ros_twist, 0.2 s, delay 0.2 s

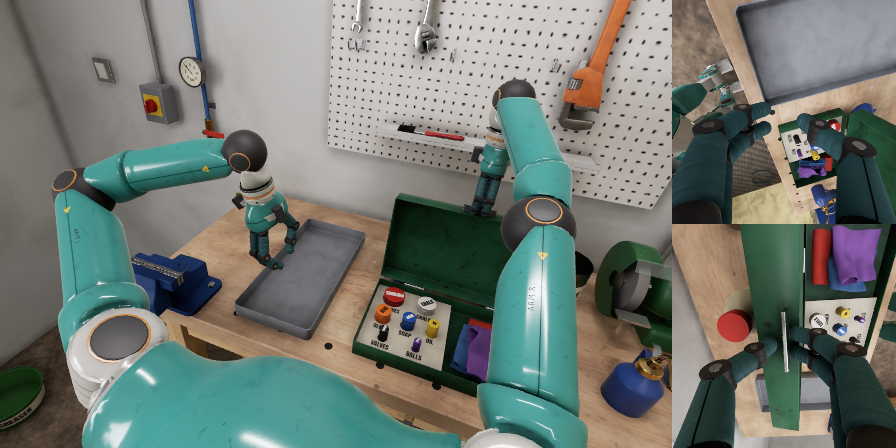R 634 -216 277, -1 0 -100, -100 7 1, 13, tips 0 -16 145, 12 14 146, -12 14 146. L 394 162 209, 15 -18 -97, 93 -31 20, 26, tips 0 22 145, 12 -21 147, -12 -21 146. Base. Camera -124 -93 665, 80 22 -55, 30 -95 5

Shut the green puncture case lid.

right_twist: {linear: {x: 0.000, y: 0.000, z: 0.000}, angular: {x: 0.00, y: 0.00, z: 0.00}}
right_gripper: {position: 0.006}
right_thumb: {thumb_x: 0.000, thumb_y: 0.010, thumb_z: -0.005}
right_index: {index_x: 0.000, index_y: -0.006, index_z: -0.001}
right_middle: {middle_x: 0.000, middle_y: -0.005, middle_z: 0.000}
left_twist: {linear: {x: 0.000, y: 0.000, z: 0.000}, angular: {x: 0.00, y: 0.00, z: 0.00}}
left_gripper: {position: 0.026}
left_thumb: {thumb_x: 0.000, thumb_y: 0.000, thumb_z: 0.000}
left_index: {index_x: 0.000, index_y: 0.000, index_z: 0.000}
left_middle: {middle_x: 0.000, middle_y: 0.000, middle_z: 0.000}
cmd_vel: {linear: {x: 0.000, y: 0.000}, angular: {z: 0.00}}
